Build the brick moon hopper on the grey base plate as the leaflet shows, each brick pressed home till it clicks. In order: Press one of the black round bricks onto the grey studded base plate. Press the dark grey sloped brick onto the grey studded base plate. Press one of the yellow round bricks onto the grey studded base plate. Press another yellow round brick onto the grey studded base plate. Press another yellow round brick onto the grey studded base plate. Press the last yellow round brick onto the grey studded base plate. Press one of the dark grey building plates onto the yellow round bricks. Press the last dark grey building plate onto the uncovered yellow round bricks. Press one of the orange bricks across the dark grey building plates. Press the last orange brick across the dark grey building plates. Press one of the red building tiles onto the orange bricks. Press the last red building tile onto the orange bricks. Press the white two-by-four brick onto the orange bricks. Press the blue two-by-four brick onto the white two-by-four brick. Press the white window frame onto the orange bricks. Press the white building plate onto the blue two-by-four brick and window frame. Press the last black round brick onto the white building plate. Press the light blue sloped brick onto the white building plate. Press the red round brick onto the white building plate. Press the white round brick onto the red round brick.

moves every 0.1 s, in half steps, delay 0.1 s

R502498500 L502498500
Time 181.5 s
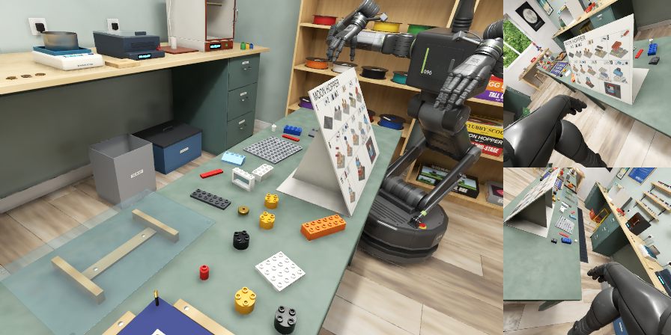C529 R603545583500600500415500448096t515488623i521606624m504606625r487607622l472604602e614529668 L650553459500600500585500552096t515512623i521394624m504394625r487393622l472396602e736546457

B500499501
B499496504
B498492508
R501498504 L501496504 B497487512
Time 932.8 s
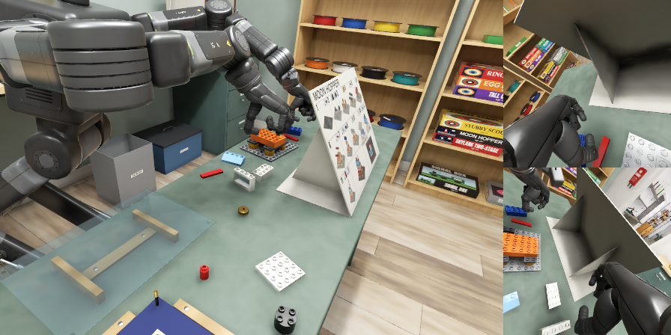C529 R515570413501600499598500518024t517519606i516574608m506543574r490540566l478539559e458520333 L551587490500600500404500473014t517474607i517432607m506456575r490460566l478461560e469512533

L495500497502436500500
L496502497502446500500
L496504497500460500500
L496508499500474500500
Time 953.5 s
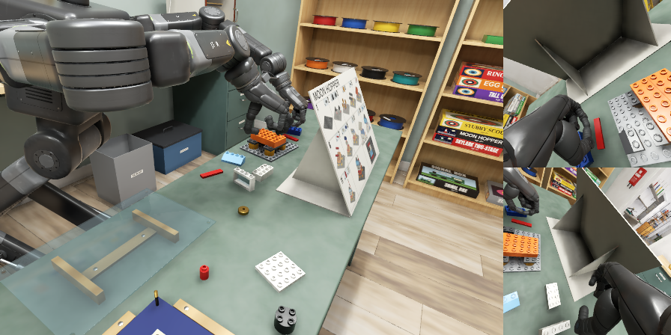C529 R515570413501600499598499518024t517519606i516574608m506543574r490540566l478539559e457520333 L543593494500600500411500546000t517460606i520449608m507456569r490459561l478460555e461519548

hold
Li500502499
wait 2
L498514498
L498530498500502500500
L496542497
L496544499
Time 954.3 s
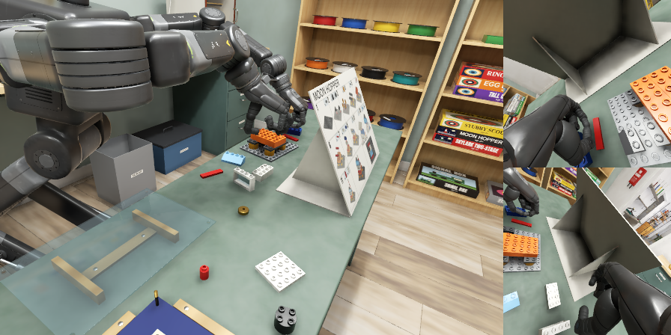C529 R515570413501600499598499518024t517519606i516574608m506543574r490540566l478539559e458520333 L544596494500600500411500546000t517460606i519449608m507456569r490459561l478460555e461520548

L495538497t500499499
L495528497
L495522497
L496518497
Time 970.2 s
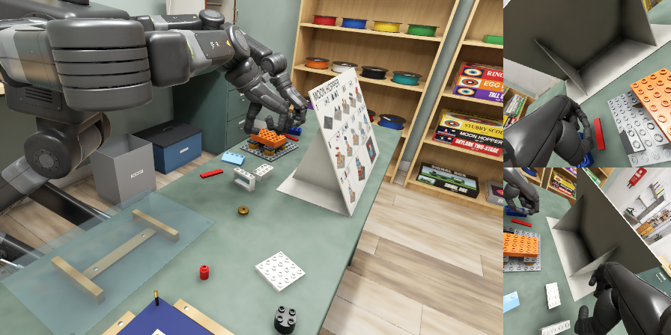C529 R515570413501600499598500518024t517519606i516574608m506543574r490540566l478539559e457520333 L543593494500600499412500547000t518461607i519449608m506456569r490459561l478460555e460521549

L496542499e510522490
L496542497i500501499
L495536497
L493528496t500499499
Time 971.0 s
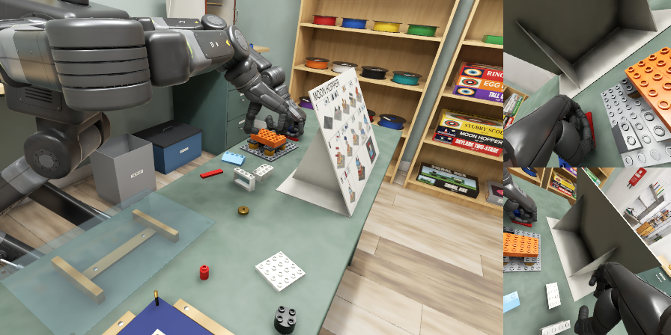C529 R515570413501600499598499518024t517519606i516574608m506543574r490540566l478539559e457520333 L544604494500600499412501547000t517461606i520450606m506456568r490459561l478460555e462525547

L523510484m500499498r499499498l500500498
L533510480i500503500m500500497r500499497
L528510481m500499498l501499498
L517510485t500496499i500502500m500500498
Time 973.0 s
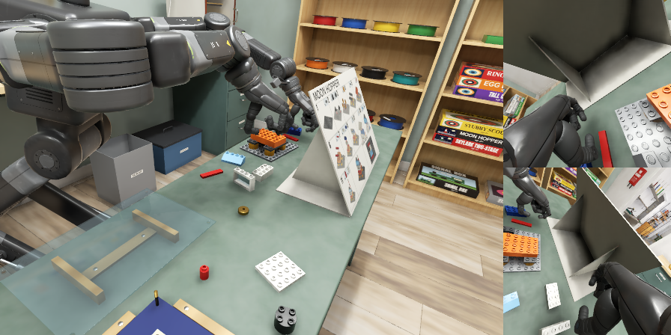C529 R515570413501600499598500518024t517519606i516574608m506543574r490540566l478539559e458520333 L552594490500600499411501545014t517474607i517432608m506457574r490459565l478461560e466523542

L493462496502456502500
L495478495502444500500
L496490497500436500500e515474466
L495498497500432500500
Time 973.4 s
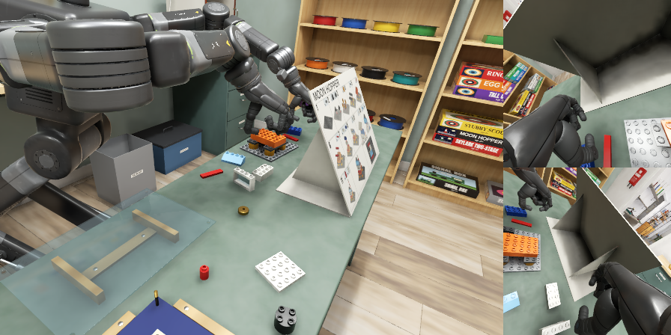C529 R515570413501600499598499518024t517519606i516574608m506543574r490540566l478539559e458520333 L551587490500600500401500515014t517474607i517432608m506457574r490460566l478461560e466515540

L495500497500430500500
L495502497500432500500
L496502497500432500500
L495502497500434500500e525504444
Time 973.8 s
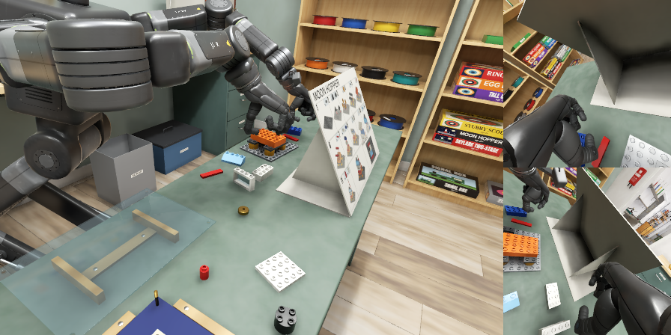C529 R515570413501600499598500518024t517519606i516574608m506543574r490540566l478539559e458520333 L551587490500600500405500468014t517474607i517432608m506457574r490460566l478461560e469511532

L495500497502436500500
L495498497502444500500
L495504497500458500500
L496510499500474500500
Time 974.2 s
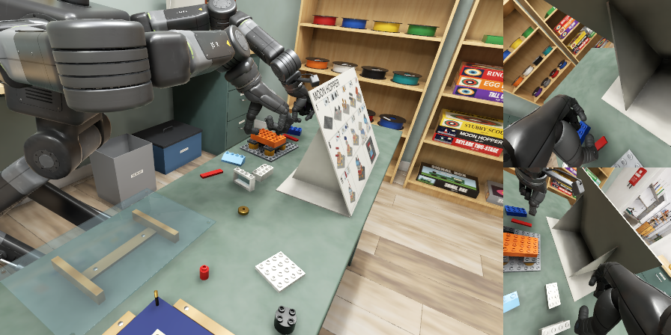C529 R515570413501600499598500518024t517519606i516574608m506543574r490540566l478539559e458520333 L551587490500600500426500432014t517474607i517432608m506457574r490460566l478461560e474511522

L498518500
L496520499
L496516497500500500500
L496510497
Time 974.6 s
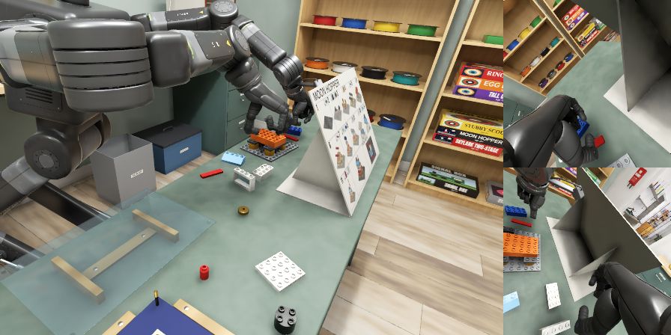C529 R515570413501600499598500518024t517519606i516574608m506543574r490540566l478539559e458520333 L551590490500600500432500427014t517474607i517432608m506457574r490460566l478461560e475513519

hold
hold
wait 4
L496492497t500495500i500505500
L496482499500502500500
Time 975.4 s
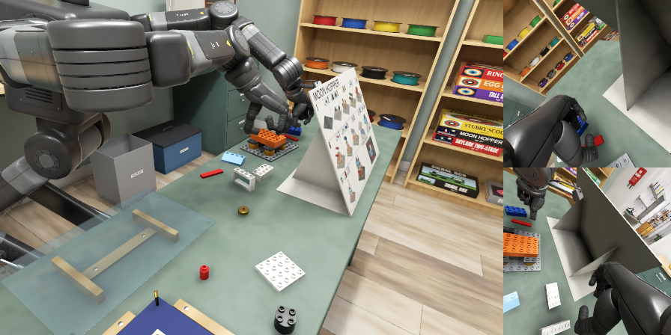C529 R515570413501600499598500518024t517519606i516574608m506543574r490540566l478539559e458520333 L551591490500600500432500427014t517474607i517432608m506457574r490460566l478461560e475514519

L496464499500510500500i500505500
L494452501500520500500i501505500e490480520
L489454502500536498500t500499500i500505500e480474539
L485468503500550500500t501498500i501505500e475486554
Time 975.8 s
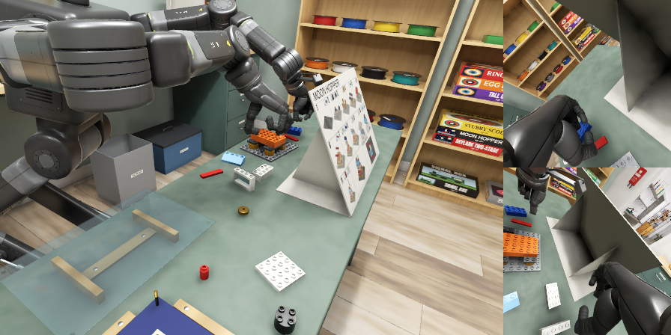C529 R515570413501600499598500518024t517519606i516574608m506543574r490540566l478539559e458520333 L551585490500600500427500432006t517469607i518438608m506457574r490460566l478461560e474510522

L485486505500560500500t500497500i500505500e473502564
L485494505500566500500t500496500i501505500e473508562
L485502505500568500500i501505500e474514558
L485500505500568500500t500497499i501505499e473516556
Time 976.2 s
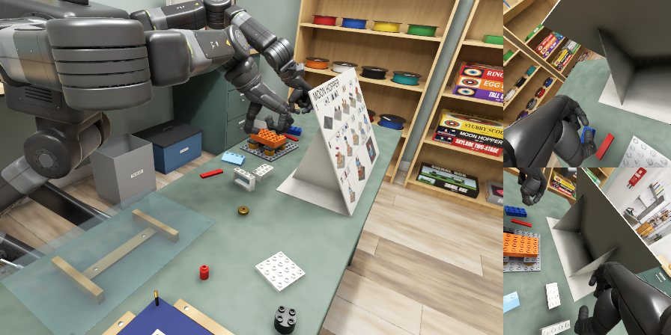C529 R515570413501600499598499518024t517519606i516574608m506543574r490540566l478539559e458520333 L548581492500600500406500465000t517466607i519444608m506457574r490460566l478461560e468507533

L483500505500566500500t500497499e476524550
L483500505500568500500t500497500e474526548
L483500503498566500500t500497500e480530539
L485504503498562500500t500496500e486532530
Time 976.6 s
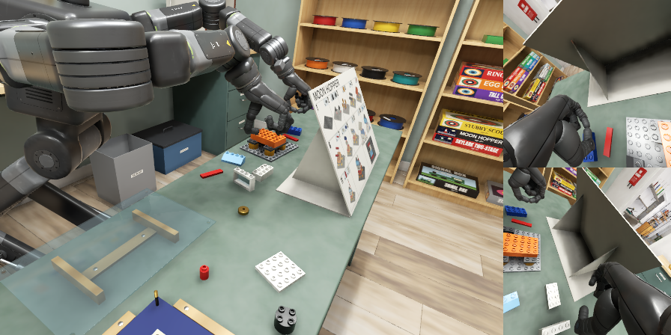C529 R515570413501600499598499518024t517519606i516574608m506543574r490540566l478539559e457520333 L546581493500600500401500511000t517462606i519449608m506457574r490460566l478461560e462509544

L487514502500548498500t500495500e494536519
L490528500500532498500t500499499i500502499m500500499
L492548498500518500500t500498498i500503498m500500497r500500497l501500498
L494560499
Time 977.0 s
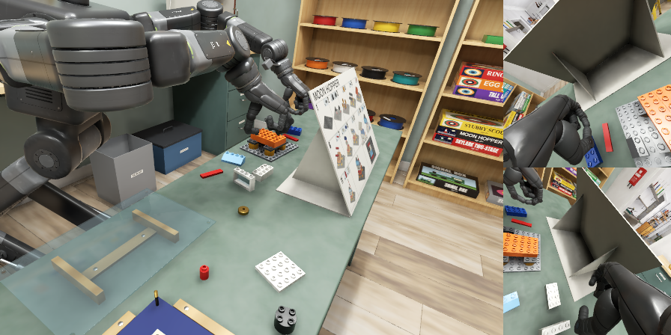C529 R515570413501600499598499518024t517519606i516574608m506543574r490540566l478539559e457520333 L544583494501600500410501544000t517460607i519448608m506457574r490460566l478461560e459514549

L495550497t501498499m500500497r500500497l501500497
L495532497m500500497r500499497
Ll500499498
Lm500500498
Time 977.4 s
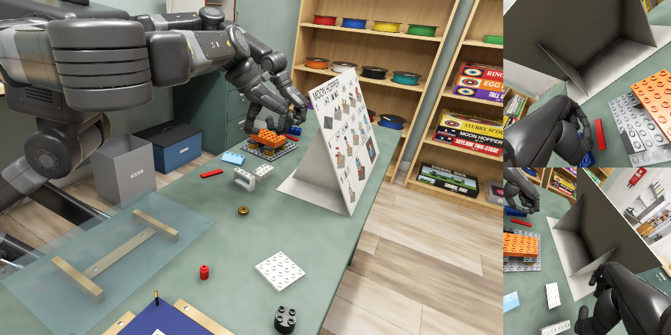C529 R515570413501600499598500518024t517519606i516574608m506543574r490540566l478539559e457520333 L544593494500600499412500547000t517460606i519449607m507457570r490460562l479461557e460519549

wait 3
Lr500500499
hold
hold
L496516497
L496530497t500499499
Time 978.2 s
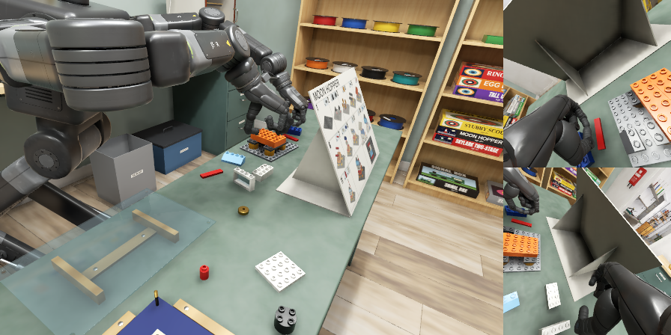C529 R515570413501600499598500518024t517519606i516574608m506543574r490540566l478539559e457520333 L543593494500600499412501547000t518460606i519449607m507457568r490459561l479460555e461519549

L495542497
L495542497e513524488
L495538497
L495528497
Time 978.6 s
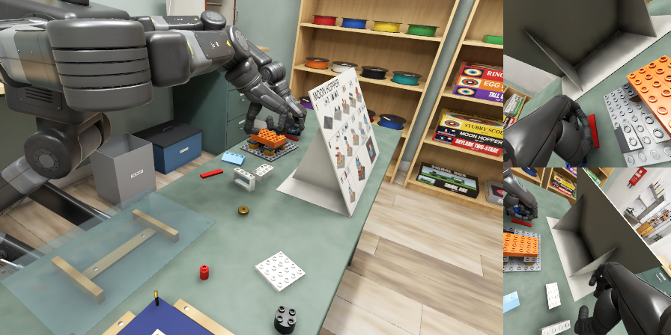C529 R515570413501600499598500518024t517519606i516574608m506543574r490540566l478539559e458520333 L543601494500600500412500547000t517461606i519449607m507457568r490459561l479460555e462522548

L495522497
L495520497
L501512494i500501500
L510510490t501496499i501502500m500499499l500500499
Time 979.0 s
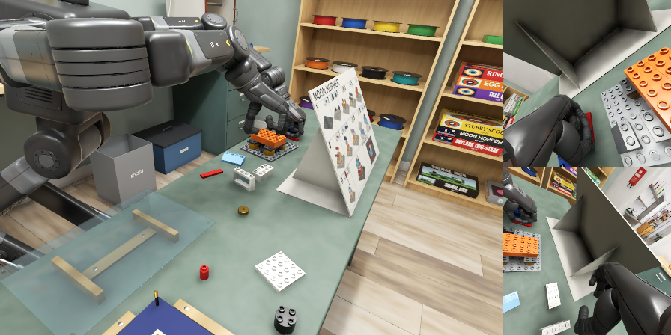C529 R515570413501600499598499518024t517519606i516574608m506543574r490540566l478539559e457520333 L544604494501600499412501547000t517461605i520450606m507457568r490459561l479460555e463524547

L524510482m500499498r500499498l500500498
L533510478i500502500m500500497
L528510481i500503500m500500498r500499498l500499498
L517510487m500500498
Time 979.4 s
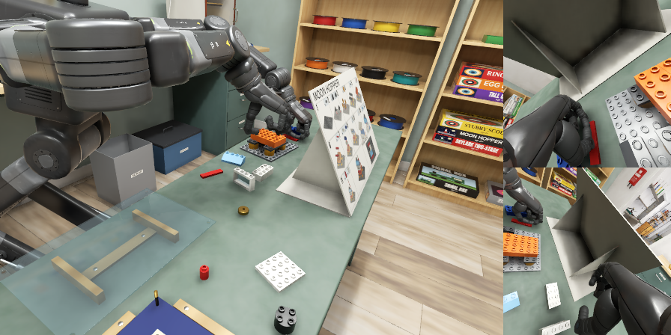C529 R515570413501600499598500518024t517519606i516574608m506543574r490540566l478539559e458520333 L550604491501600499412501547000t518461605i520450606m507456566r490458559l478460554e466526543

L505510493r500499499
L499508496
L495498497i500503499
L493486496i500502499
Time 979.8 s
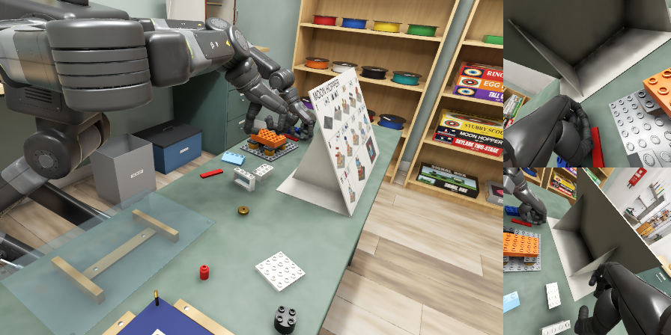C529 R515570413501600499598500518024t517519606i516574608m506543574r490540566l478539559e458520333 L552604490500600499412501547000t518461606i520450607m507456564r490457558l478459552e467527540

L495468497t500500499i499498499m500500502r500501501l501501501e500490498
L495456497t500507500i498489500m500500506r500502504l501502504
L495468497t500511501i498484500m499501509r500502506l500501503
Lt500511501i498486501r500501504l501502504
